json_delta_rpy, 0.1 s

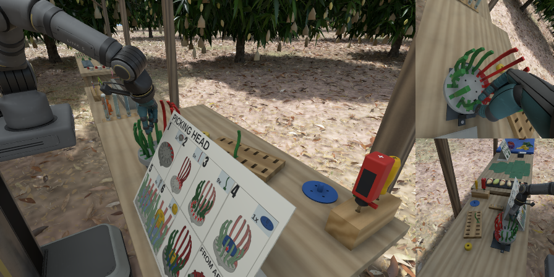R 385 -300 191, -12 -13 -99, 67 73 -17, 3, tips 12 28 104, 14 49 105, 6 37 53. Base. Camera 237 -924 479, 43 77 -46, 87 -49 0

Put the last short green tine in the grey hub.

{"arm": {"position": {"x": 3.1, "y": 0.0, "z": 10.4}, "rotation": {"roll": 0.0, "pitch": 0.0, "yaw": -2.1}, "grip": 0.18, "middle": {"middle_x": 0.0, "middle_y": -1.0, "middle_z": 4.0}}}
